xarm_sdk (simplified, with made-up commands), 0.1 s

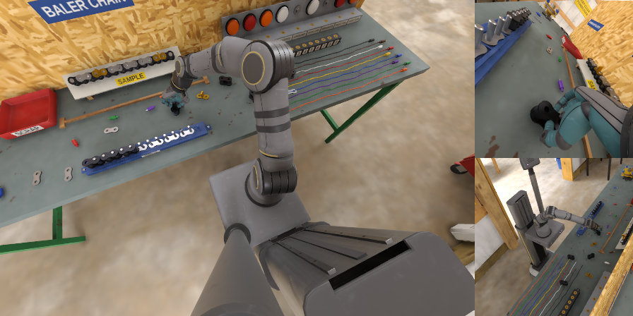R 517 216 16, 0 1 -100, 46 89 0, 10, tips 14 23 90, 15 53 91, 6 36 60. Base. Camera -8 138 578, 34 -14 -93, -37 -93 0
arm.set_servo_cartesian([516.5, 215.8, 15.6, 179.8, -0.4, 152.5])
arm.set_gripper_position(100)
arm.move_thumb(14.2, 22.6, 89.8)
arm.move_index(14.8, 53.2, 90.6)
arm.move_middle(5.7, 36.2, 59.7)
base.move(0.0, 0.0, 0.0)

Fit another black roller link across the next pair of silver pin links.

arm.set_servo_cartesian([516.1, 216.5, 32.1, 180.1, -0.3, 152.0])
arm.set_gripper_position(0)
arm.move_thumb(14.4, 29.5, 87.8)
arm.move_index(15.8, 45.3, 87.8)
arm.move_middle(5.7, 36.4, 57.5)
